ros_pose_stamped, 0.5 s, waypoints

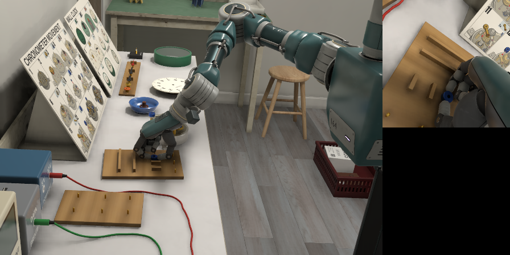R 507 -170 5, 0 0 -100, 99 -11 0, 6, tips 17 32 106, 18 63 107, 7 44 74, -10 40 66, -22 39 60. Camera 600 920 623, -15 -89 -43, -99 13 8
pose: {position: {x: 0.5066, y: -0.1702, z: 0.0053}, orientation: {x: 0.746, y: 0.666, z: 0.002, w: 0.002}}
gripper: {position: 0.0061}
thumb: {thumb_x: 0.0174, thumb_y: 0.0321, thumb_z: 0.1062}
index: {index_x: 0.0179, index_y: 0.0628, index_z: 0.1073}
middle: {middle_x: 0.0066, middle_y: 0.0437, middle_z: 0.0742}
ring: {ring_x: -0.0098, ring_y: 0.0403, ring_z: 0.0663}
little: {little_x: -0.0216, little_y: 0.0389, little_z: 0.0599}

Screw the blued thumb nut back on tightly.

pose: {position: {x: 0.5056, y: -0.1704, z: 0.0025}, orientation: {x: 0.745, y: 0.667, z: -0.001, w: 0.000}}
gripper: {position: 0.0000}
thumb: {thumb_x: 0.0180, thumb_y: 0.0351, thumb_z: 0.1045}
index: {index_x: 0.0181, index_y: 0.0575, index_z: 0.1060}
middle: {middle_x: 0.0066, middle_y: 0.0438, middle_z: 0.0684}
ring: {ring_x: -0.0098, ring_y: 0.0403, ring_z: 0.0611}
little: {little_x: -0.0200, little_y: 0.0389, little_z: 0.0551}
